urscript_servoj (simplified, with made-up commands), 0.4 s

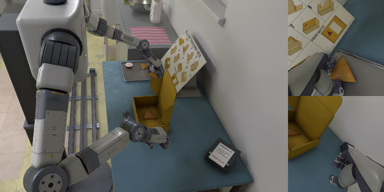R joints -16 49 -18 125 20 -45 25, 405 -239 934, 13 5 -99, 93 33 14, 28, tips 15 25 124, 21 68 125, 4 69 125, -13 69 121, -27 71 109. L joints 21 46 -33 56 89 -37 -55, 541 442 800, 0 0 -100, -89 46 0, 22, tips 17 -21 106, 17 -72 107, 6 -44 68, -10 -40 61, -21 -40 55. Torso joints 864. Base. Camera 196 -828 1761, 17 73 -67, 99 -15 8
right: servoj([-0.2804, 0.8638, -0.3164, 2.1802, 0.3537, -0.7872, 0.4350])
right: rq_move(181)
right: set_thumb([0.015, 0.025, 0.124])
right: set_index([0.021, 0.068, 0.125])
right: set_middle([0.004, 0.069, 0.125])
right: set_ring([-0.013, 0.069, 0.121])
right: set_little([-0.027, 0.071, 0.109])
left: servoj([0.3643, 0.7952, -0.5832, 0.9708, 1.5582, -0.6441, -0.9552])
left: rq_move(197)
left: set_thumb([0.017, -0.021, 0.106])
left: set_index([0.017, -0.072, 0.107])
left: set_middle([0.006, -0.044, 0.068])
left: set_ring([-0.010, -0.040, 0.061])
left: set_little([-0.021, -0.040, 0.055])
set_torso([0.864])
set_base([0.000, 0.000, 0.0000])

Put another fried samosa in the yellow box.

right: rq_move(182)
right: set_thumb([0.015, 0.026, 0.124])
left: servoj([0.3604, 0.8110, -0.5867, 0.9993, 1.5461, -0.6472, -0.9248])
left: rq_move(240)
left: set_thumb([0.017, -0.024, 0.106])
left: set_index([0.018, -0.068, 0.106])
left: set_middle([0.006, -0.044, 0.067])
left: set_ring([-0.010, -0.041, 0.061])
